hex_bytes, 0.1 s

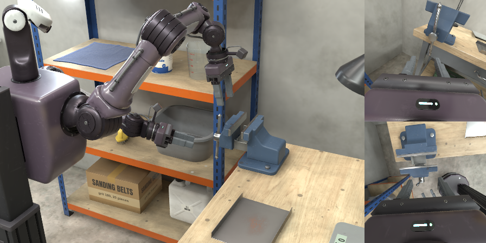R 119 619 1380, 17 98 -9, -47 0 -88, 66. L 5 813 1444, 95 28 -11, -7 -16 -98, 49. Camera 830, -1 45 89, 100 3 0

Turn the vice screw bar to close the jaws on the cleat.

80780180180080080066580080180680080080066D
